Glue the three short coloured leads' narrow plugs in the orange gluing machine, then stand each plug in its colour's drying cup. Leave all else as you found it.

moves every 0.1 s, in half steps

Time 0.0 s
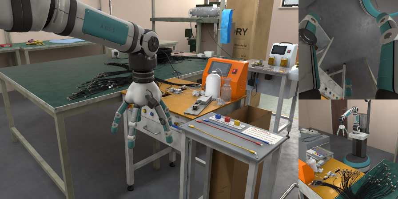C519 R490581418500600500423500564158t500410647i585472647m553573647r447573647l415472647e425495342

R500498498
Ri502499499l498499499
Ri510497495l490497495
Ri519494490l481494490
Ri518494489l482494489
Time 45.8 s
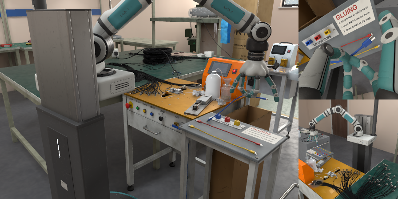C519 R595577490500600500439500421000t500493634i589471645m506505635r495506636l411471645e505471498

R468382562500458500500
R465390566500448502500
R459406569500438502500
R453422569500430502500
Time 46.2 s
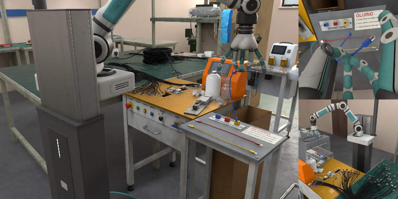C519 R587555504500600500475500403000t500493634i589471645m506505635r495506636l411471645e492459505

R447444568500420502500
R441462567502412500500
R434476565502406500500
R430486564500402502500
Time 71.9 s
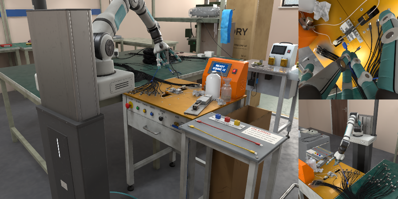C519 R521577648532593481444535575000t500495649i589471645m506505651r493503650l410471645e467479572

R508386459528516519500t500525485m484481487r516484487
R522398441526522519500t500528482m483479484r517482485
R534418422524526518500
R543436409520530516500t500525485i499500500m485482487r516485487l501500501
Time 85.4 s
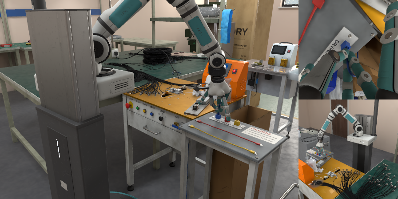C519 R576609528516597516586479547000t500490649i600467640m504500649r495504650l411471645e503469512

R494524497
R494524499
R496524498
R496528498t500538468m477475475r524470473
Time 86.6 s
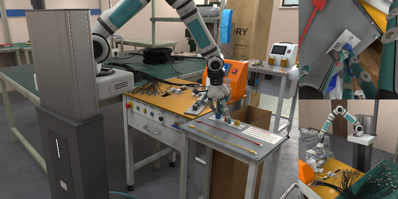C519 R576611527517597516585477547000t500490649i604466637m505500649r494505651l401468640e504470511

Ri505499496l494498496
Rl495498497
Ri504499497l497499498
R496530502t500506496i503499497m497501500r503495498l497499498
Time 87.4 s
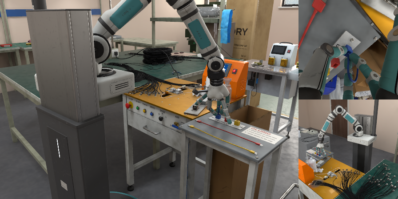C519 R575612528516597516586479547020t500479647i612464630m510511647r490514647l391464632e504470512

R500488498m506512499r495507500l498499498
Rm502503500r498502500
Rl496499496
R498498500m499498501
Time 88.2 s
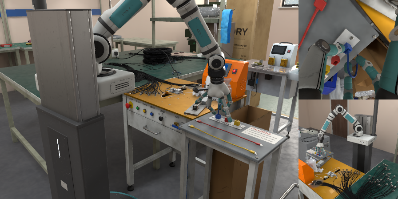C519 R575610527515598516586479547034t500475646i612463629m514520647r485520646l390464632e503468511

R491462493l496499496
R485454488496498502500
R480450482494494505500
R473450477489486507500l498499498
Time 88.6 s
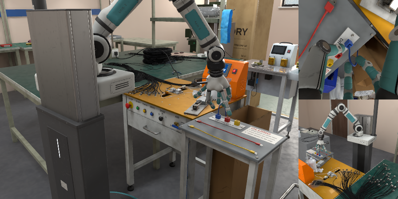C519 R572601525514598514585481549034t500475647i612463629m514520647r485520646l389464631e496463510

R465450470485482512500
R460454468483480514500l497499497
R462460468483480514500
R471470477487484511500
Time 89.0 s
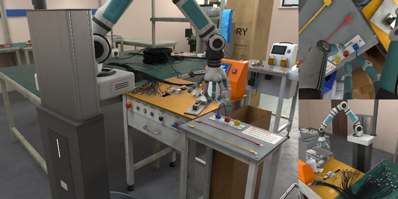C519 R565591518504600504578494562034t500475647i612463629m514520647r485520646l389464631e489458509

R480480484491488509500
R489490491494494505500
hold
hold
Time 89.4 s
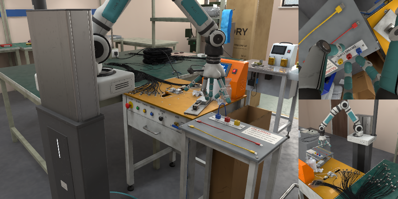C519 R562588516500600500575500566034t500475647i612463629m514520647r485520646l389464631e487457509

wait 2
Rt500498501m501501501r499502501
Rt500483505m510513505r491513505
Rt500464505m523532505r477532506
Rt500446500m532544500r468544501
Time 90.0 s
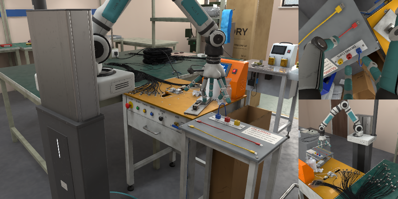C519 R562588516500600500575500566086t500448653i612463629m530541653r470541653l389464631e488457509

Rt500452495m529539495r472539495
Rt500472494
Rt500489496
Rr497504498
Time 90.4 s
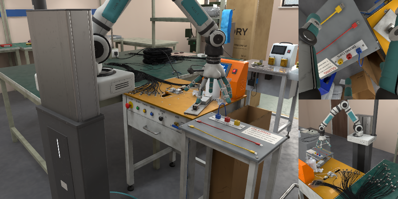C519 R562588516500600500575500566158t500410647i612463629m553572647r448571647l388464631e488457509

hold
hold
R500498496500506500500t500508500m498498500r502498500l499499499
R503500494500516500500t500512500m496495499r504495500
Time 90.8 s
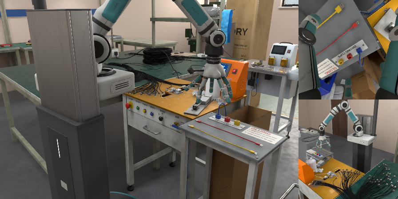C519 R562588515500600500577500564157t500415647i612463629m552571647r449571647l388464630e488457509

R509500489500528500500t500512500m495493500r505493500
R512500485500540500500t500509499m494492499r506492499l499500499
R516500480500554500500t500506500m494492500r506492500
R520500478500564500500t500504500m494492500r506492500
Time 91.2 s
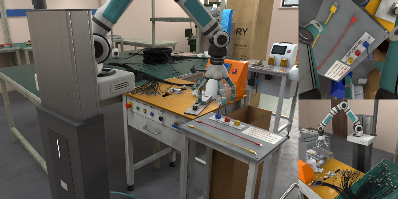C519 R566589512500600500594500535133t500427647i612463629m544560647r456561647l389464631e490458508

R522500476500568500500t500504500m494492500r506491500
R521500474500568500500t500505500m493491500r506491500
R521500474500568498500t500506500m494491500r506491500
R521500474500568498500t500507500m494491500r507491500
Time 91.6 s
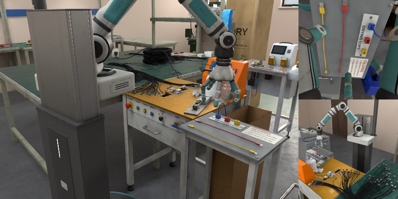C519 R571589507500600500599500484111t500433647i612463629m536550647r464550647l389464631e493460506

R519500474500568500500t500508500m494491500r507491500
R519500474500568500500t500508500m493491500r507491500
R519500472500570500500t500508500m493491500r507491500
R519500472500570498500t500508500m493491497r507490497
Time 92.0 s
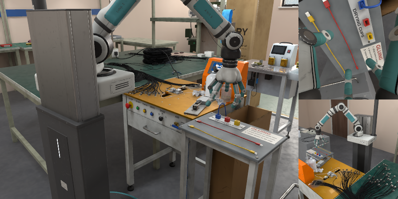C519 R576590501499600500578501438086t500443647i612463629m528539647r472539647l389464631e496463504

R519500472500568498500t500509500m493490493r507490492
R519500470500568500500t500510500m493491490r506491489
R519502470500570500500t500510498m494492489r506492489
R519504472500570500500t500510494m494492492r506492493
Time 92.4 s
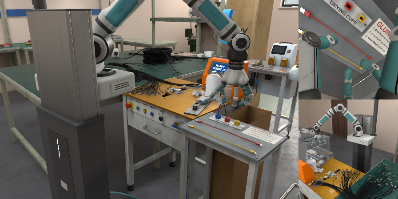C519 R580590495500600500537500407058t500456645i612463629m520527635r481527634l389464631e499465501

R517504470500568500500t500511490m494492496r506492497
R517506468500568500500t500511489m494491499r506491499
R517508468498568498500t500510492m494491500r506491500
R515510468498568498500t500509496m497496500r503496500
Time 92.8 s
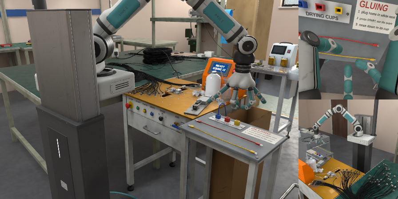C519 R585592488500600500487500401032t500470633i612463629m513517633r488517633l389464631e503469498

R515510470500568500500t500507499m497495500r503496500
R517514468500566500500t500506500m497497500r502497500
R515524468500562500500t500505500
R513536470500554498500t500506499
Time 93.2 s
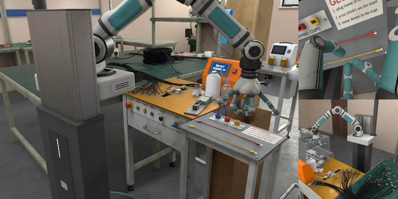C519 R588597481499600500443500418021t500478633i612463629m510514633r490514633l389464631e507473495

R513548474500544498500t500505500
R510556477500536500500t500505500
R508560481500524500500t500502498i499501501m498497498r502497498l499500499
R505556485500516498500t500501500i501500500m500499500r501500500l498499498
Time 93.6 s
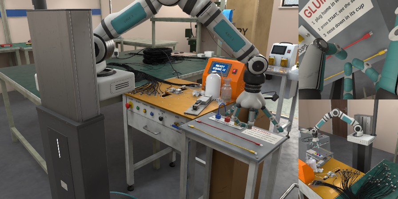C519 R591609477499600501425500434016t500483632i612464630m509512632r491512632l389464631e513482492

R501546492498508498500t500501501
R500532496498504498500t500501501r499501500
R498520500l499500499
R498510500
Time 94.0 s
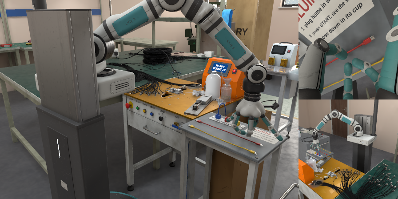C519 R591616476500600500423500436016t500484633i612464630m509512633r490513632l388463630e516486491

R498504500
Rl498499498
hold
Rl498499498
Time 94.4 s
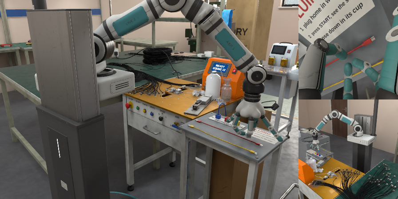C519 R591617476500600500423500436016t500484633i612464630m509512633r490513632l387463629e516487491

R498498498
R498502498
R496508498
R496510500
R496510500
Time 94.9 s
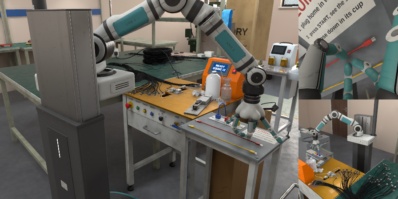C519 R591618476500600500423500436016t500484633i612464630m509512633r490513632l387463629e516488491

R498508500502498500500
R498508498
R498508498500500500500
R498508500
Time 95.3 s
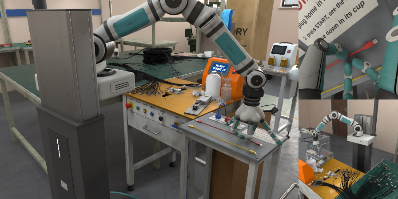C519 R591621476500600500424500435016t500484633i612464630m509512633r490513632l387463629e517489490

R498506500
R498506500
R498506500
R498504500
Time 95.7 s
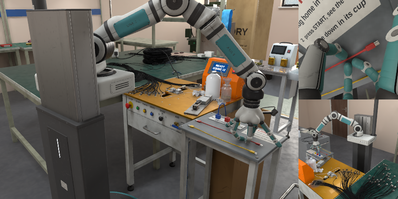C519 R591623476500600500424500435016t500484633i612464630m509512633r490513632l387463629e518490490

R498498500
Rm501501500
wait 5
Rt500504500m498497500r502497500
Rt500505500m497496500r503496500
Rt500505500
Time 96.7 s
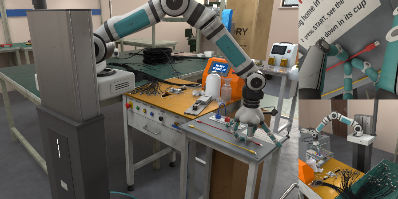C519 R591623476500600500424500435011t500487632i612464630m508511632r492511632l387463629e518490490

Rt500505500m497496500r503496500
Rt500505500m497496500r503496500
Rt500505500m497496500r503496500
Rt500505500m496496501r504496501
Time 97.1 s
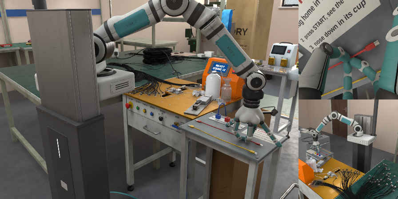C519 R591622476500600500424500435002t500492633i612464630m506508633r493507633l387463629e518490490

Rt500506499m495495501r505495501
Rt500501499m498499499r506494500
Rt500504496m497496496r504497497l501500500
Rt500507494i499500501m495494495r505496495l502501502
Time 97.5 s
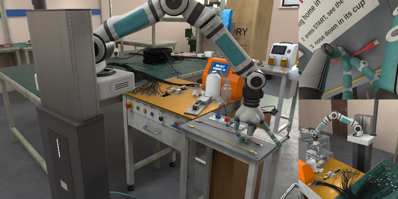C519 R591622476500600500424500435000t500492635i612464630m505507635r494504636l387463629e518490490

Rt500510493i495501504m494493494r506495494l506502505
Ri492502506l506502505
Rt500509493i494502505l506502505
R498500500i494502505l506502505
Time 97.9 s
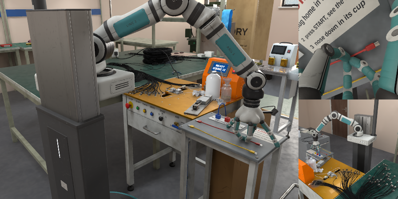C519 R591622476500600500424500435000t500493635i605466636m505507635r494505635l394465634e518490490

R498494500i494502504l506502505
R498486500i494502504l506502504
R496480500t500508494i494502504m495494495r506495495l506502504
R496472500t500507495i494502504m496494496r505496496l505502503
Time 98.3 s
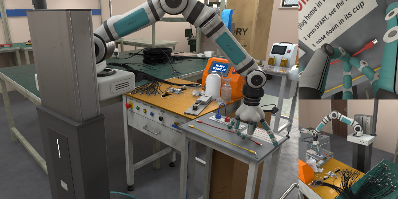C519 R591620476500600500424500435000t500493635i599468640m505507635r494505635l401468640e517489490

R498466500i496502502l504502503
R498458500i498501501l503501502
R498456500t500507494i499500500
R498464500i498500501m495494495
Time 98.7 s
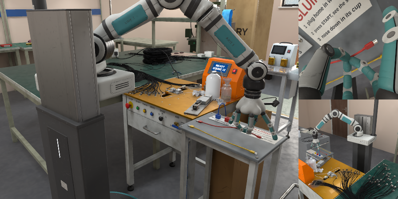C519 R591612476500600500424500435000t500493636i595469642m506507636r494505636l404469642e514484491

hold
Ri498501501
Rr506495495l501500500
Ri498501501
